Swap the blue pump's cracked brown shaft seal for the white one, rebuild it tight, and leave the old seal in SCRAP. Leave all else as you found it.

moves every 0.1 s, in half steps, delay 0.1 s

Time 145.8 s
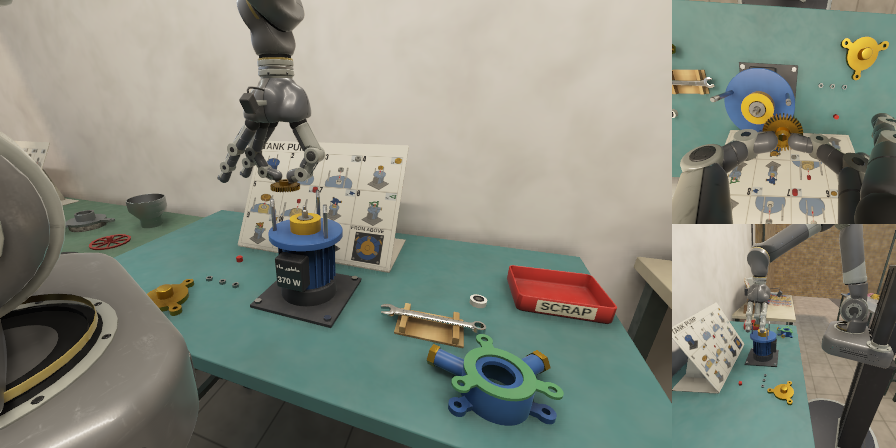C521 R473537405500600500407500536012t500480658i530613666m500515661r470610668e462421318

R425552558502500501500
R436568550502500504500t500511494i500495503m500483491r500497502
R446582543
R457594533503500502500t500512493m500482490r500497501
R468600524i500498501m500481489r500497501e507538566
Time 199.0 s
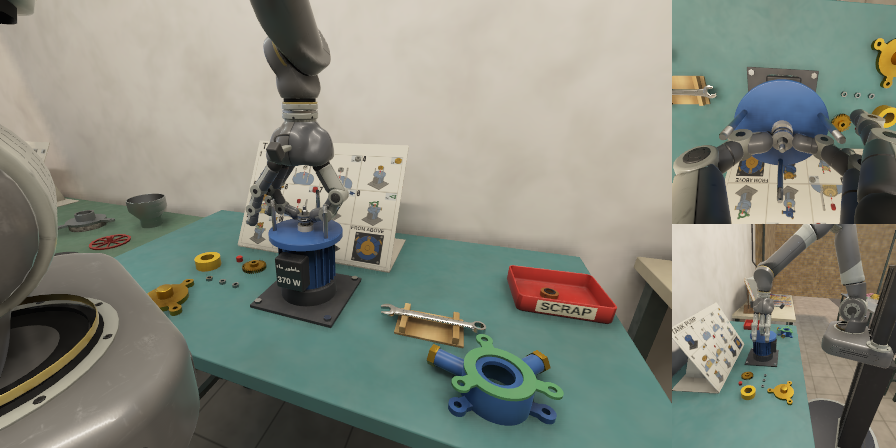C521 R487553394498600502407498536022t500474657i530595676m500520660r470595676e468423318

hold
hold
hold
Rt500502499m500496499
Rt500500499m500499500
Rt500498500m500501500
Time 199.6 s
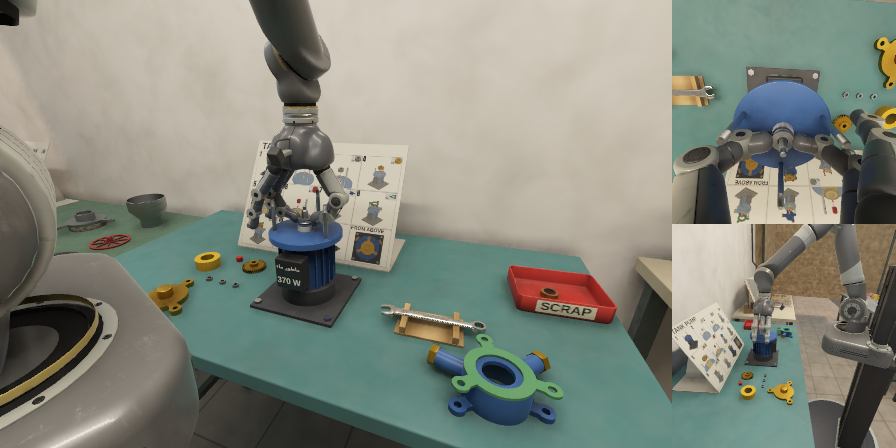C521 R487554394498600502407498536023t500474657i530595676m500520660r470595676e468423318

Rt500497500m500503500
Rt500496500m500504499
hold
Rt500499500i500510495m500504500r500510495
Ri500516491r500517491
Ri500517491r500517491
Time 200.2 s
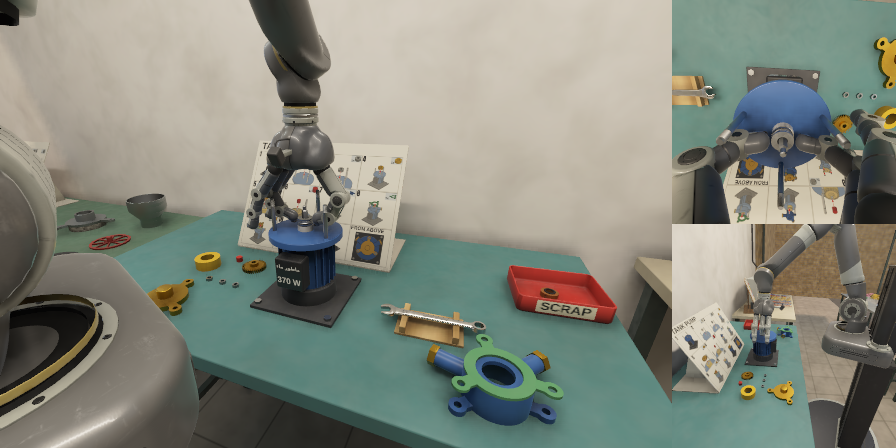C521 R487554394498600502407498536032t500470657i530600674m500526659r470599674e468423318

Rt500500501i500515490r500516489
Ri500512491r500514490
Ri500511492r500511491
hold
R500484500t500493501i500504497m500509502r500502498
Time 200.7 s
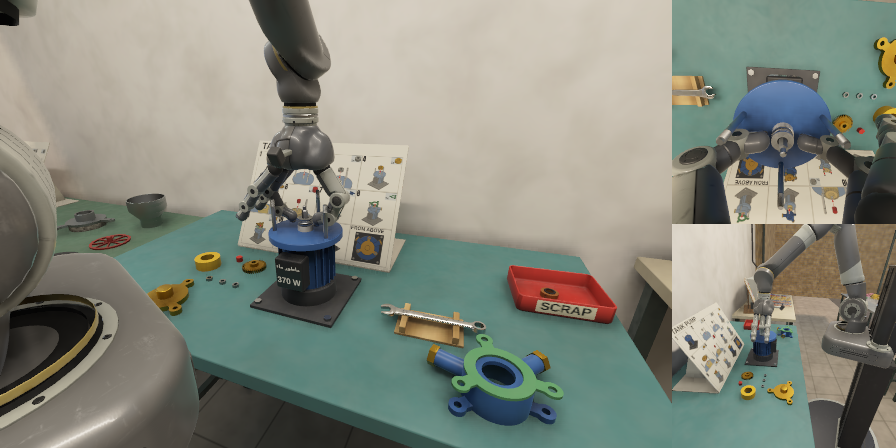C521 R487554394498600502407498536033t500470658i530622659m500527660r470623659e468423318

R500454500t500490507i500501499m500516512r500505496
R493428503t500487511i500501499m500514512r500505496
R483412507t500491509
R460426518498500499500
R430464534t500498502
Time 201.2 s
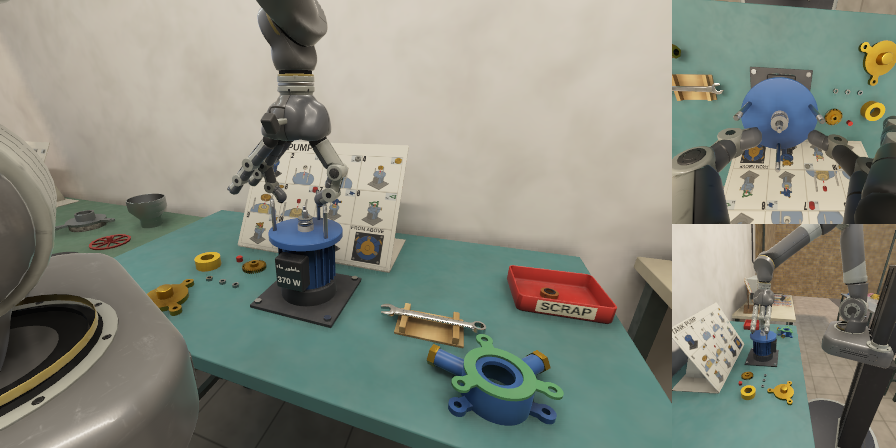C521 R485539394498600502407498536061t500458667i530624657m500542671r470624657e461420312

R411498543t500497502
R409520546t500499500
R411534543t500501499
R412544541500500500500
R415548541t500501499
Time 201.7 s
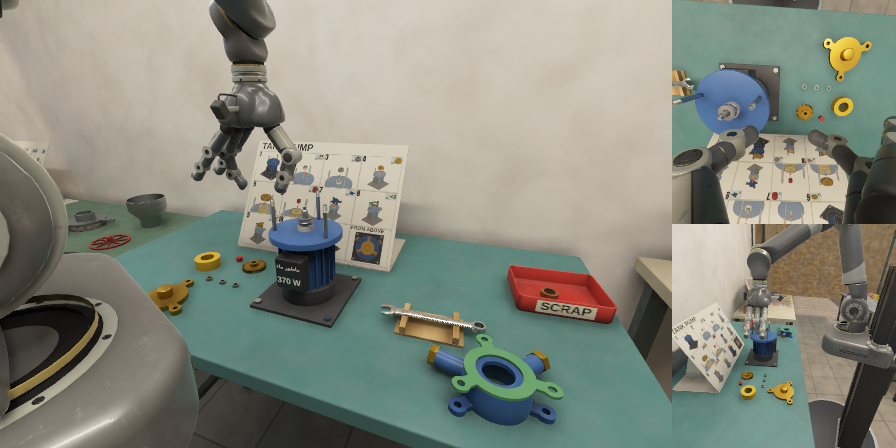C521 R463539405499600501407499536064t500455670i530625657m500542672r470623658e461421318

R418554540
R420558537500500500500t500499500
R423562537
R427566534
R431572532
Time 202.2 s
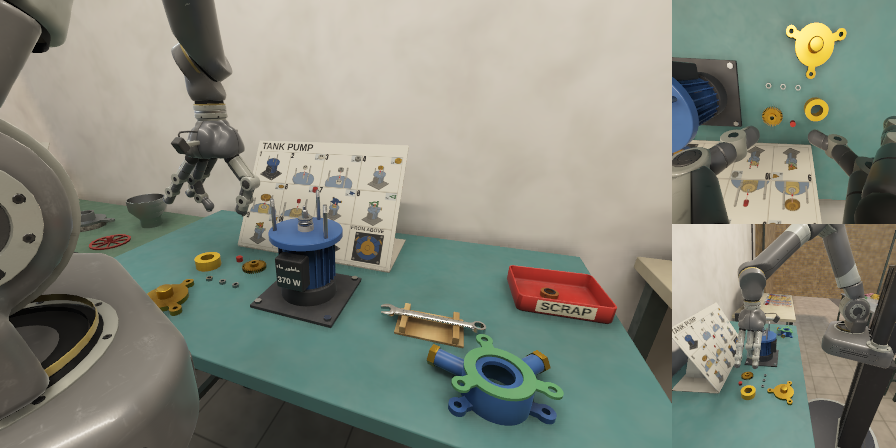C521 R440554416500600499407500537063t500456670i530625657m500542672r470623658e462429338

R441576529
R451580524
R467572516
R485558507
R498536503
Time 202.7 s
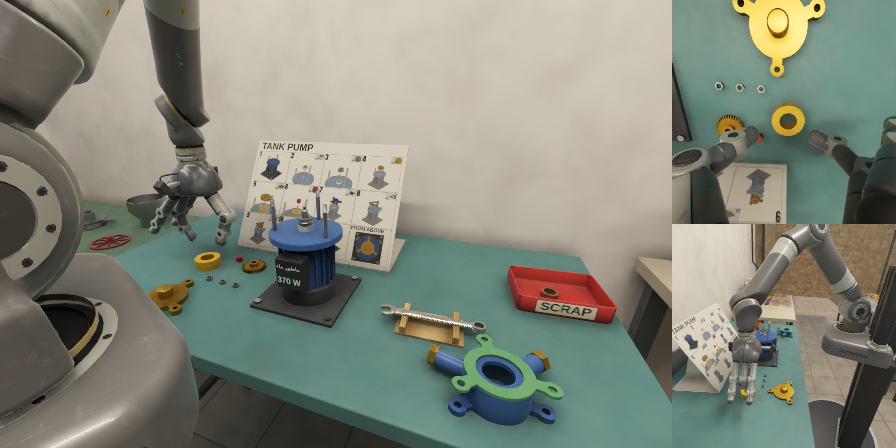C521 R424577424500600499407500537063t500455670i530625657m500542672r470623658e457443358

R500514500
R501502498
hold
hold
hold
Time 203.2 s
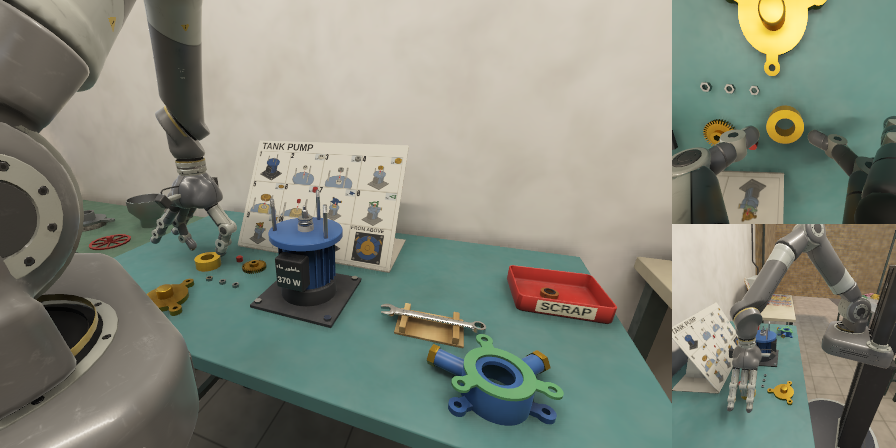C521 R424580424500600500407500537063t500455670i530625657m500542672r470623658e457444359

hold
hold
R497512500
R496524502
R498530503
R499530502
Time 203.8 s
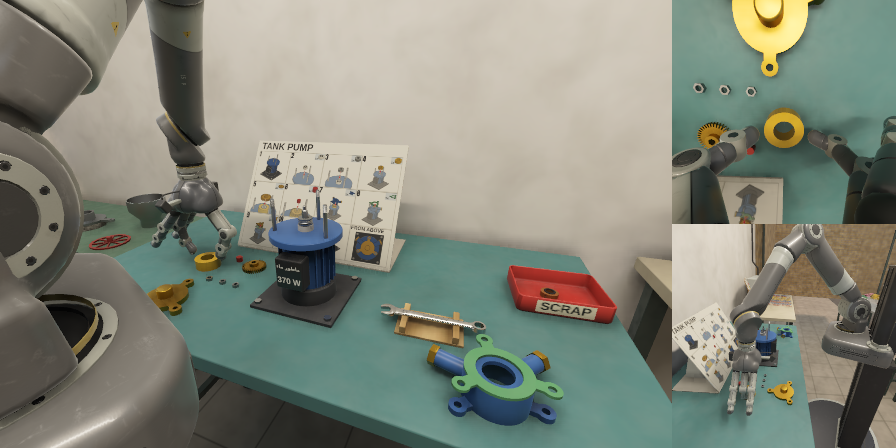C521 R423584424500600500407500537063t500455670i530625657m500542672r470623658e457446361

R500526500
R500518500
R500508500
hold
hold
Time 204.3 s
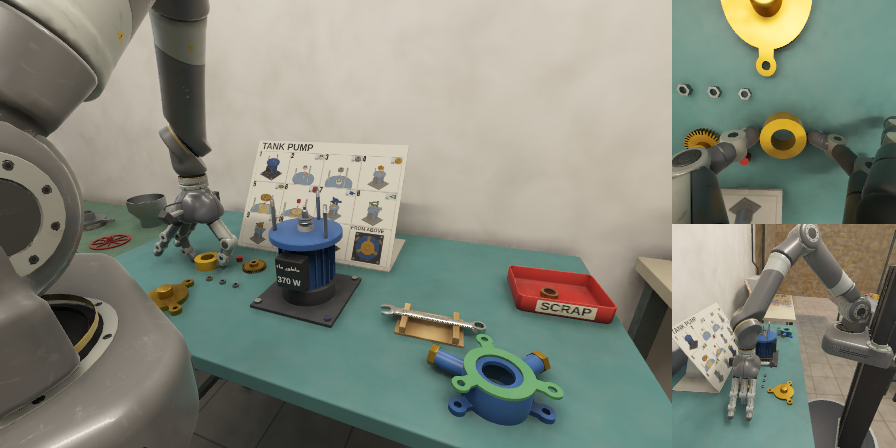C521 R423589424500600500407500537063t500455670i530625657m500542672r470623658e456448364

Rt500504495m500495493
Rt500505492
Rm500496493
Rt500502497m500499498
Rt500499505i500499501m500497501r500500499
Rt500501505i500494505m500493500r500497502
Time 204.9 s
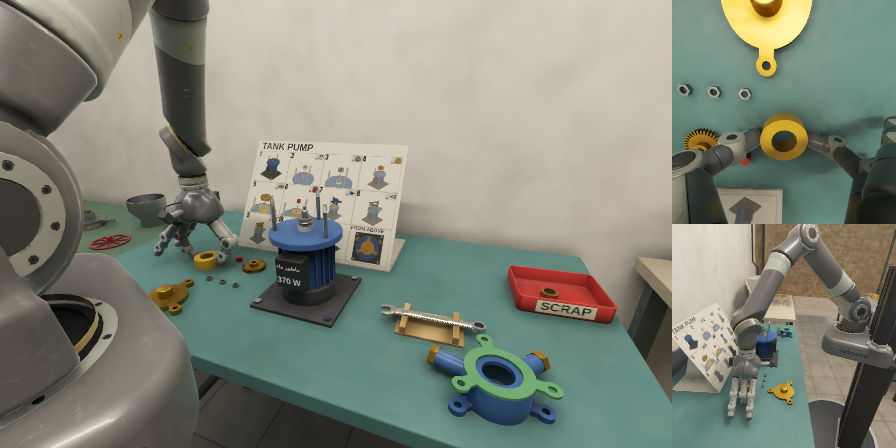C521 R423589424500600500407500537055t500460663i530625657m500539665r470623658e456448364

Rt500504504i500493506m500490499r500493506
Rt500505501i500492506r500493506
Rt500507497i500492506m500492496r500494504
Ri500492506m500493496r500495504
Rt500507496i500492505r500495503
